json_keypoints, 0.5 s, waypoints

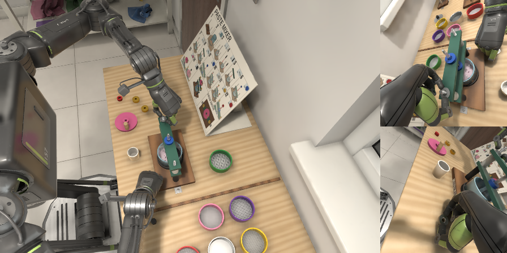R 321 -100 -4, 0 2 -100, 34 94 2, 10, tips 17 29 106, 18 63 108, 6 44 67, -10 41 59, -21 40 54. L 428 79 136, -8 7 -99, -58 81 10, 9, tips 17 -29 107, 18 -62 108, 6 -45 64, -10 -42 57, -22 -41 52. Base. Camera 366 -435 916, 15 51 -85, 97 -26 2
{"right": {"points": [320.6, -102.5, 116.3, 316.1, -113.6, -4.0, 326.3, -85.8, -3.3], "thumb": [17.2, 28.6, 106.0], "index": [17.7, 62.7, 108.0], "middle": [6.4, 43.7, 66.6], "ring": [-9.9, 40.6, 59.3], "little": [-21.5, 40.0, 54.0]}, "left": {"points": [437.1, 71.1, 255.5, 419.2, 91.1, 137.6, 436.2, 67.5, 134.6], "thumb": [17.2, -29.2, 106.8], "index": [18.1, -62.3, 108.2], "middle": [6.3, -44.6, 64.4], "ring": [-9.9, -42.5, 57.3], "little": [-21.7, -41.1, 51.8]}, "base": [0.0, 0.0, 0.000]}

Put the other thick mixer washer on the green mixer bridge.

{"right": {"points": [319.9, -103.4, 137.5, 317.5, -109.9, 17.3, 324.5, -91.2, 17.8], "thumb": [17.2, 31.6, 105.0], "index": [18.7, 57.7, 106.0], "middle": [6.4, 44.7, 64.6], "ring": [-9.9, 41.3, 57.8], "little": [-21.5, 41.0, 52.0]}, "left": {"points": [436.7, 71.0, 255.7, 421.6, 87.5, 137.4, 433.3, 71.3, 135.4], "thumb": [17.6, -31.7, 105.2], "index": [18.8, -58.6, 106.0], "middle": [6.3, -44.6, 65.0], "ring": [-10.0, -42.7, 57.2], "little": [-21.0, -40.2, 52.3]}, "base": [0.4, 0.2, 0.000]}
